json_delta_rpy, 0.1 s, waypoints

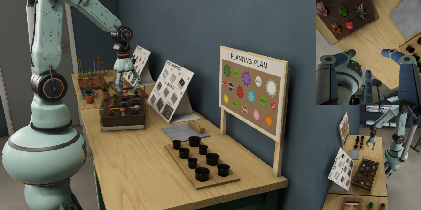R 321 104 243, 0 0 -100, 31 -95 0, 70, tips 0 -43 146, 37 22 146, -37 21 146. Base. Camera 60 -1293 626, 27 91 -32, 95 -30 -4

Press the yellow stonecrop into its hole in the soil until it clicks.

{"done": true}
